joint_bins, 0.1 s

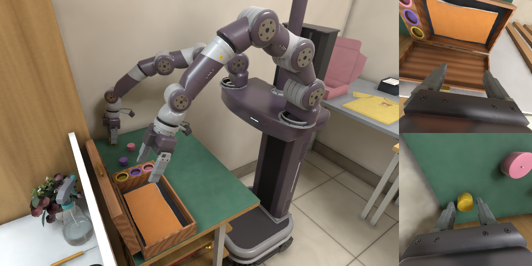R joints 22 78 8 40 7 43 -26, 622 -393 33, 20 0 -98, -1 100 0, 50. L joints -7 32 16 85 -8 20 15, 611 135 239, 47 0 -88, -1 100 -1, 85. Torso joints 707. Base. Camera 758 668 710, -43 -72 -55, -86 51 1

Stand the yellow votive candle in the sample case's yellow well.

128 127 129 129 128 126 128 135 128 128 128 128 128 128 128 230 128 128 128 128
